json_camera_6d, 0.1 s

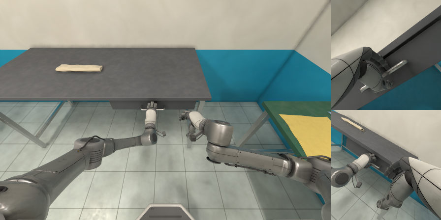R 98 84 670, -25 49 83, -22 -87 45, 74, tips 11 6 134, 25 96 135, 7 96 135, -11 97 132. L -76 -10 916, 0 -38 93, 0 93 38, 32, tips 15 -30 134, 25 -78 136, 7 -79 137, -11 -72 131. Base. Head 0 48. Camera 1388, 0 -67 -74
{"right": {"position": [0.098, 0.084, 0.670], "rotation": [-0.942, 0.069, -0.327, -0.219, -0.867, 0.447], "gripper": 0.074, "thumb": [0.011, 0.006, 0.134], "index": [0.025, 0.096, 0.135], "middle": [0.007, 0.096, 0.135], "ring": [-0.011, 0.097, 0.132]}, "left": {"position": [-0.076, -0.010, 0.916], "rotation": [1.000, 0.000, -0.001, 0.000, 0.927, 0.376], "gripper": 0.032, "thumb": [0.015, -0.030, 0.134], "index": [0.025, -0.078, 0.136], "middle": [0.007, -0.079, 0.137], "ring": [-0.011, -0.072, 0.131]}, "base": [0.000, 0.000, 0.000], "head": [-0.001, 0.837]}

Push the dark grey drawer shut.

{"right": {"position": [0.098, 0.084, 0.671], "rotation": [-0.942, 0.070, -0.327, -0.219, -0.867, 0.447], "gripper": 0.074, "thumb": [0.011, 0.005, 0.133], "index": [0.025, 0.096, 0.135], "middle": [0.007, 0.096, 0.135], "ring": [-0.011, 0.097, 0.132]}, "left": {"position": [-0.079, -0.008, 0.915], "rotation": [1.000, 0.000, 0.000, 0.000, 0.930, 0.367], "gripper": 0.040, "thumb": [0.014, -0.027, 0.134], "index": [0.026, -0.084, 0.136], "middle": [0.007, -0.080, 0.137], "ring": [-0.011, -0.075, 0.131]}, "base": [0.000, 0.000, 0.000], "head": [-0.001, 0.836]}
